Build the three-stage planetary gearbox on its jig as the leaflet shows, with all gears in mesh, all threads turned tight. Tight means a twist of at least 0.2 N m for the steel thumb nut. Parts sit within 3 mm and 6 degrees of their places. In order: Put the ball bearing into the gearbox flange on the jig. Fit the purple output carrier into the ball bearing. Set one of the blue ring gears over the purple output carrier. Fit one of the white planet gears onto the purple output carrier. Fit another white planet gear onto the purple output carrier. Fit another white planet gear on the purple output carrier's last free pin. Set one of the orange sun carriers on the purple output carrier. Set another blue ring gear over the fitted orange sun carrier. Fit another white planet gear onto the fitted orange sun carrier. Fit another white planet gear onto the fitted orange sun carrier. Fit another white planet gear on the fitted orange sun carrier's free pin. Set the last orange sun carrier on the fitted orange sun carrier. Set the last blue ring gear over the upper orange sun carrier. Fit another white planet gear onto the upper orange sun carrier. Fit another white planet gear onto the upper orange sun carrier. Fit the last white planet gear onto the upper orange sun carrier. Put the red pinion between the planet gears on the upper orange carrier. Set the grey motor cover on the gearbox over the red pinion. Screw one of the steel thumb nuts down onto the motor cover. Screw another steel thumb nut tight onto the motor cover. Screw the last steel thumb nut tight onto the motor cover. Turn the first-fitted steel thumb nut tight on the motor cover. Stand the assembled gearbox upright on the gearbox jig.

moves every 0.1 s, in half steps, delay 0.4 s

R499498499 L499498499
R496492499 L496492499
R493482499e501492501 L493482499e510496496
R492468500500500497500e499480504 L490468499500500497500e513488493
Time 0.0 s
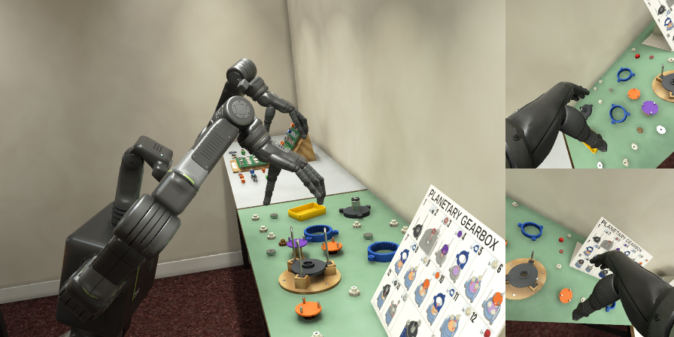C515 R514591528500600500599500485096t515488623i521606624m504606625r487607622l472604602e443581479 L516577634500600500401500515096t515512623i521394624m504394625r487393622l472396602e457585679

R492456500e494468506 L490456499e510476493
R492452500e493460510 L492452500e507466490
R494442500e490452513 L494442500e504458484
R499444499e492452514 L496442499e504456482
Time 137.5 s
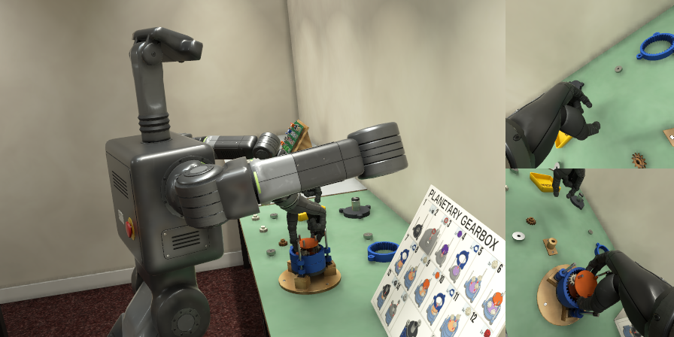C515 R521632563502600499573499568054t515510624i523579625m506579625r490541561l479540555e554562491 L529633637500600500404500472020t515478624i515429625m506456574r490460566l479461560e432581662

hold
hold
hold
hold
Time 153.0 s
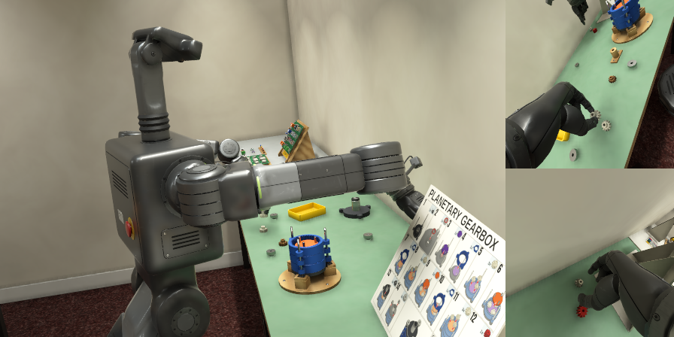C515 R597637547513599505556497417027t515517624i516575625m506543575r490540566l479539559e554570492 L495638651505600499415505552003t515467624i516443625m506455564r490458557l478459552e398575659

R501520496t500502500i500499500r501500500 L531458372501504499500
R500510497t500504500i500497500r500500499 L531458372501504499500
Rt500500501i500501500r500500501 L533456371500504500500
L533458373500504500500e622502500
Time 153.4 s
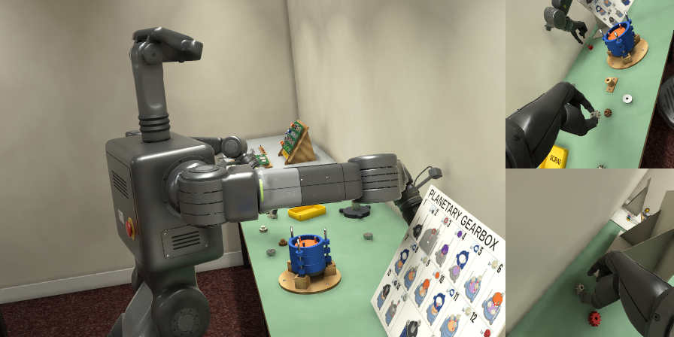C515 R599644543521598500526495404022t515520624i515572625m506543575r490540566l479539559e553577498 L501630626505600499416505554003t515467624i516443625m506455564r490458557l478459552e404576660

Rt500499500 L533458373
L531460372499504499500t500493498
Ri499501500m500500501 L531464369
L531478372501502499500
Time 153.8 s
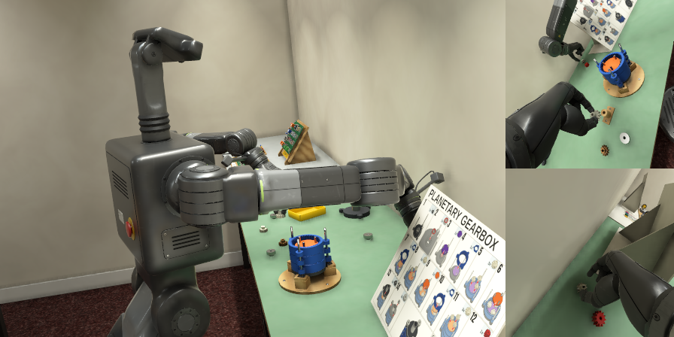C515 R600647543522598500523495403018t515523625i516570625m506543574r490540566l479539559e552579500 L508622600505600500418505557003t515467624i516443625m506455564r490458557l478459552e421579662

L530496379501502499500
L523518403
L511538439
L504540470
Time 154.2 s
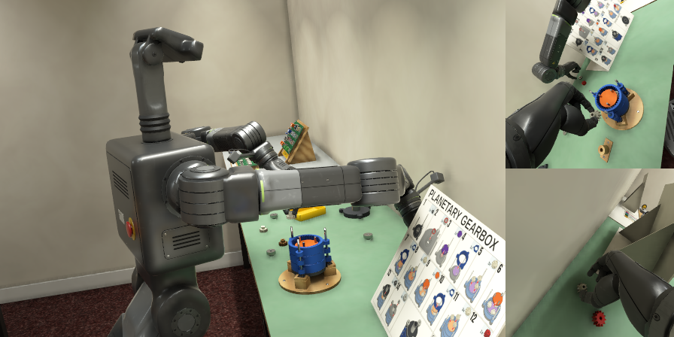C515 R600647543522598500523495403019t515523624i515571625m506543574r490540566l479539559e552579500 L514615575506600499419505559003t515467624i516443625m506455564r490458557l478459552e449578658

L498526490500500500500
R497496500 L499512499
hold
hold
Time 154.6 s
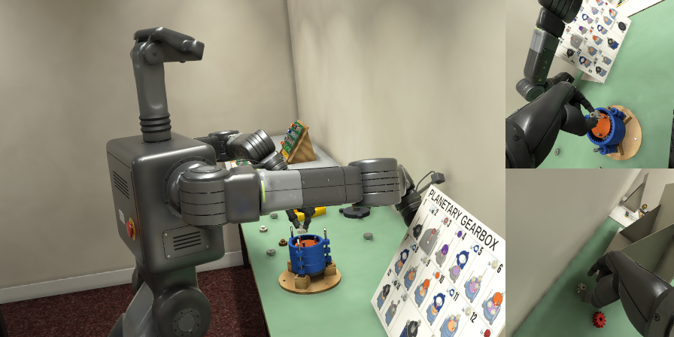C515 R600647542522598500523495403020t515523624i515571625m506543575r490540566l479539559e552579499 L519620558506600500420505560003t515467624i516443625m506455564r490458557l478459552e470582647

hold
hold
hold
R497498500 L497498503
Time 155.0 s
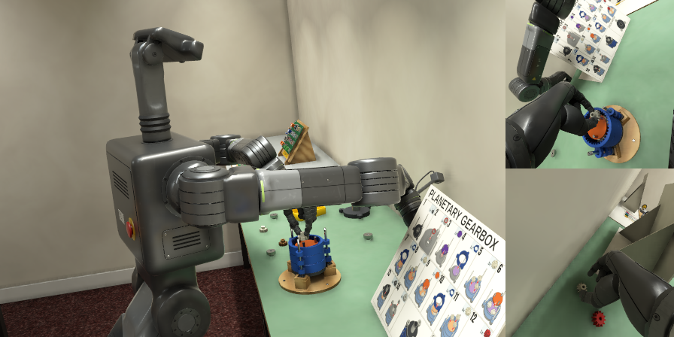C515 R600647542522598500523495403020t515523624i515571625m506543575r490540566l479539559e552579499 L519622557506600500420505560003t515467624i516443625m506455564r490458557l478459552e471584646

Le497492503
L497498500
R497496500
hold
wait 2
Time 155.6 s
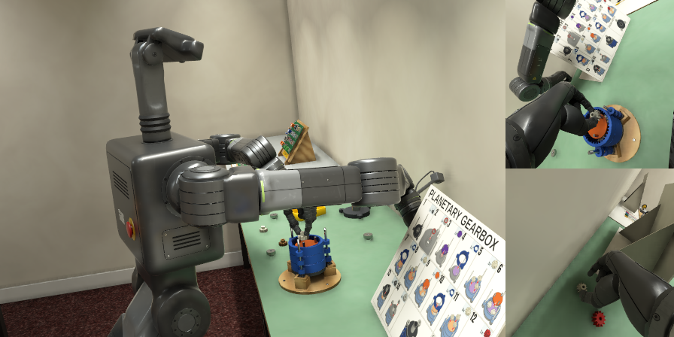C515 R600647542522598500523495403020t515523624i515571625m506543575r490540566l479539559e552579499 L519622558506600500420505560003t515467624i516443625m506455564r490458557l478459552e471584646

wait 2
L497502497
L498506496501500499500
L498510496
L499512499
L499510499
L499508499
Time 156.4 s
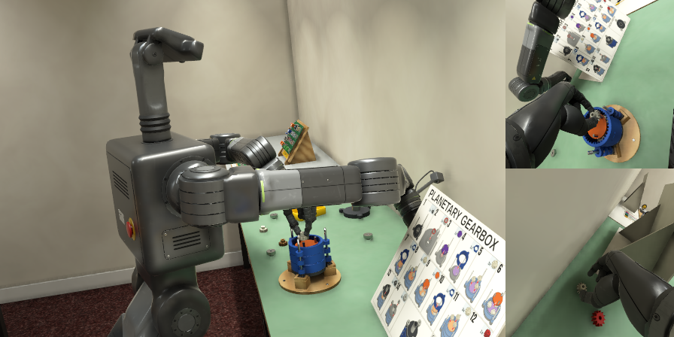C515 R599646543522598500523495403020t515523624i515571625m506543575r490540566l479539559e552579499 L519623557506600500420505560003t515467624i516443625m506455564r490458557l478459552e471584646

L499510499
L497512500
L497512500
L499510499
